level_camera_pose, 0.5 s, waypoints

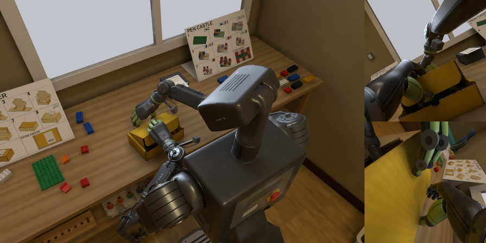R -179 1029 947, -16 96 23, -82 0 -57, 64, tips 15 7 124, 21 87 126, 4 87 125, -12 88 122, -27 87 109. L -100 973 845, -24 72 65, 48 67 -57, 48, tips 15 -15 124, 21 -78 125, 4 -78 125, -13 -78 122, -28 -80 109. Base. Camera 1082, 0 73 68, 100 0 0
R455757487484596523418500443064t500500500i500500500m500500500r500500500l500500500 L475743461476572565548567443048t500500500i500500500m500500500r500500500l500500500 B500500500

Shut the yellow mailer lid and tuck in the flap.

R455757487485596523417500444065t501499500m500499500 L475746461489591540560538429033t500494500i500501500m500503500r500502500
